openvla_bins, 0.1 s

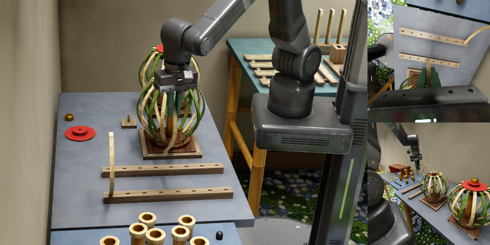R -27 -31 1684, -6 87 48, -91 15 -38, 10. Base. Camera 1742, 5 -88 -46

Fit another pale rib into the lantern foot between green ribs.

139 123 146 128 123 125 1 128 128 128
